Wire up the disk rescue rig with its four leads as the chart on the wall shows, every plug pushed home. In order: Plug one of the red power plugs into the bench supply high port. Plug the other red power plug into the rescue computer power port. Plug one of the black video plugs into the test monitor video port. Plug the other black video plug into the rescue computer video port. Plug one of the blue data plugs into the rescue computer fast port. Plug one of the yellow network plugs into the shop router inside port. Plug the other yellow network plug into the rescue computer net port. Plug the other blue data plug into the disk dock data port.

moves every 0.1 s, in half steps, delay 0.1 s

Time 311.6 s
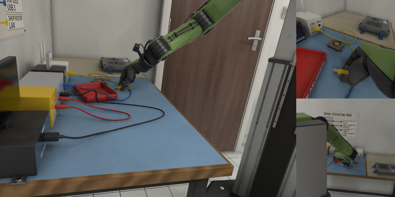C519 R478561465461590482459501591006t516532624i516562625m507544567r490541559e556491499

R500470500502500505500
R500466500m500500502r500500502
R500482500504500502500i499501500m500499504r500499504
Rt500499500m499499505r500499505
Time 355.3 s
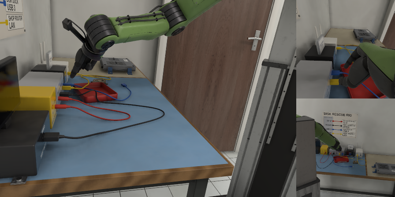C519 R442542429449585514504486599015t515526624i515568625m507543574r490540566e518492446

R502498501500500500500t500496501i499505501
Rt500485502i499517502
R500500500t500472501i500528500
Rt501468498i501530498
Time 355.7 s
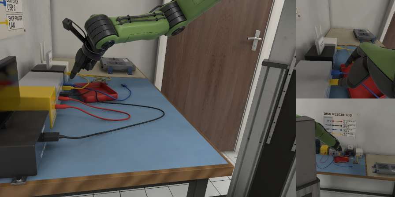C519 R443541429449585514504486599029t514517626i514579627m507543574r490540566e518492446

Rt501476497i501521497
hold
hold
hold
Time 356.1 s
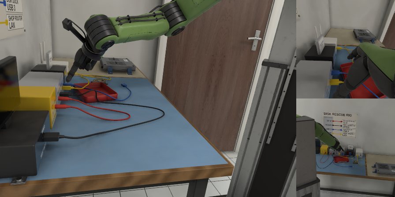C519 R443541429449585514504486599070t515488623i515604624m507543574r490540566e518492446

R525506489500496500500t500503501i500496501
R552512475498490499500t500511501i500488501
R579516466496486500500i500488500
R594518464492484498500t500512500i500492499
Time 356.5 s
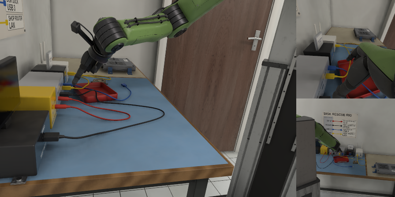C519 R450543425449585511499487599059t516495625i515595626m507543574r490540566e521494449

R603524464489484496500t500509496i500491489
R604526467488484493500t500511490i501488482
R606528471485486491500t500512483i501490484
R604528474483490490500t500510486i501491492
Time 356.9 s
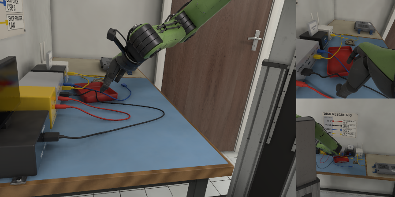C519 R474548417452587496486497599034t516511615i516578609m507543574r490540566e532499458

R584522481485494491500t501511491i501490498
R562516486488496493500t501510497i501495500
R533510492t500506499i500498500
Rt500505499i501495498m500500499r500500499
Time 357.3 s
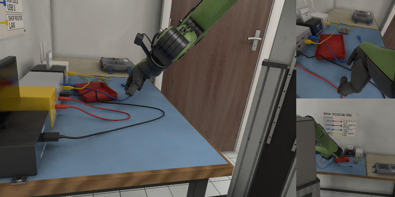C519 R488552414456589487483506598019t517523607i517571608m507543574r490540566e539501462

R502502497t500498500i500497500m500500501r501500500
Rt501500500r501500500
Rt501503499i501496499m499500500r500500499
Rt501514495i502487494m500500497r499500497
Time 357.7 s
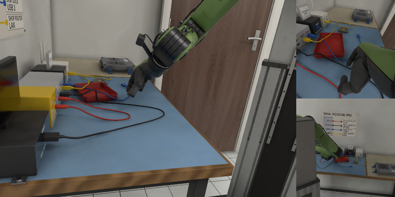C519 R488552414456589487483506598017t517523606i517568608m507543575r491540566e540501462

Rt500501500i500501500m500501500r499500500 B500500504
B500500516
B500500533
R499500497500498500500 B500500548
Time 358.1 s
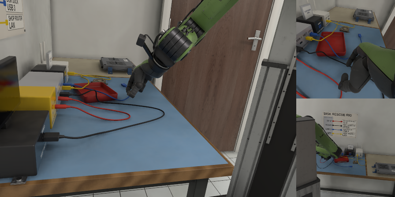C519 R488552410457589485480506598013t517527606i518566607m506544574r490540565e539501460

B500500560
R500498497 B500500567
B500500570
B500500567
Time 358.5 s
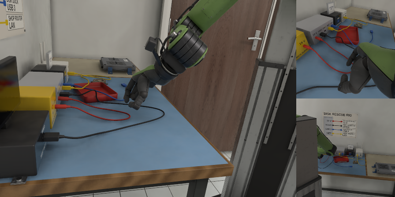C519 R492552382461589477460506591015t517525606i517568607m506544574r490540566e531501441

B500500560
B500500548
R501500502 B500500533
B501500515
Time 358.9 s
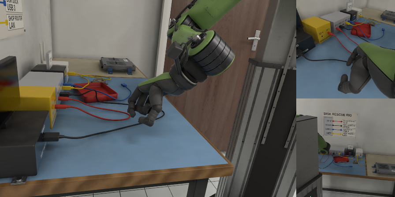C519 R498552364465589472448506585015t517525606i517568607m506544574r490540566e528501429

R500500503 B508500503
R500502503 B521500499
B534500500
B538500501
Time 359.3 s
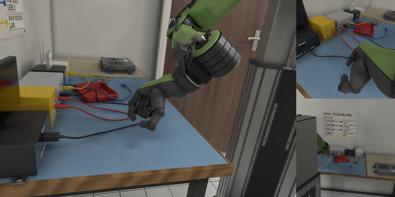C519 R498552358465589470446507584015t517525606i517568607m506544574r490540566e527501423

B530500502
B515500501
B503500495
B498500484
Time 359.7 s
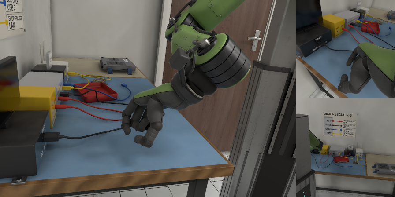C519 R496552345465589471446506584015t517525606i517568607m506544574r490540566e526501411

B499500473
B500500462
R499500498 B500500453
R500498503500502500500 B500500444
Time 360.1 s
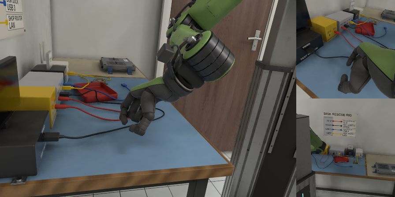C519 R492552357463589474454506588015t517525606i517568607m506544574r490540566e527501418

B500500437
B500500430
R500500500 B500500425
B500500421
